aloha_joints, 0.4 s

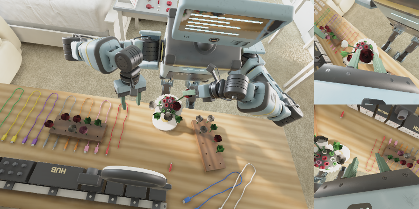R joints 153 68 -86 128 -73 101 32, 398 -301 292, 26 0 -97, 48 -87 13, 51. L joints 120 20 -61 114 118 -76 -59, 322 -55 299, -35 -58 -73, -47 79 -40, 36. Torso joints 350. Base. Camera 743 -220 880, -51 4 -86, -4 100 7
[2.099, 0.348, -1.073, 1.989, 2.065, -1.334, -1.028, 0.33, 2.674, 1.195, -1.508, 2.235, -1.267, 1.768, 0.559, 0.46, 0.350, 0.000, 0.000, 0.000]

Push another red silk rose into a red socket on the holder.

[2.085, 0.339, -1.088, 1.993, 2.043, -1.322, -1.027, 0.28, 2.674, 1.195, -1.508, 2.235, -1.267, 1.767, 0.559, 0.46, 0.350, 0.000, 0.000, 0.000]
